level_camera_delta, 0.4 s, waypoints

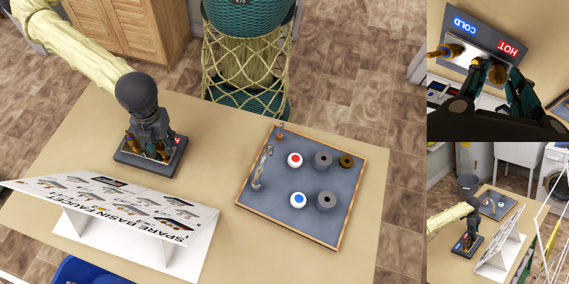R -198 748 419, 0 100 0, 99 0 -17, 44. Camera 834, -6 87 49, 100 7 0

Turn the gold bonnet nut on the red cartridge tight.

R501499500500480501500
